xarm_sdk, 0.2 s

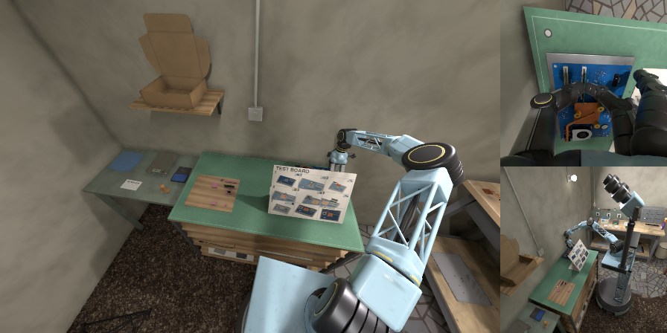R 865 -116 883, -9 -1 -100, -99 -12 9, 0, tips 0 -10 175, 30 95 176, 0 10 177, -30 95 176. Base. Head 15 48. Camera 16 224 1740, 65 17 -74, 26 -97 0
arm.set_servo_cartesian([865.2, -115.6, 882.8, 174.8, 0.2, -83.2])
arm.set_gripper_position(0)
arm.move_thumb(0.0, -9.5, 174.9)
arm.move_index(30.3, 95.1, 175.9)
arm.move_middle(0.0, 9.6, 176.7)
arm.move_ring(-30.3, 95.0, 176.5)
base.move(0.0, 0.0, 0.0)
head.move(14.9, 47.9)

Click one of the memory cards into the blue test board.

arm.set_servo_cartesian([864.3, -115.9, 885.6, 174.7, 0.2, -83.2])
arm.set_gripper_position(3)
arm.move_thumb(0.0, 3.3, 168.7)
arm.move_index(30.3, 94.7, 176.0)
arm.move_middle(0.0, -10.3, 167.7)
arm.move_ring(-30.3, 94.9, 176.5)
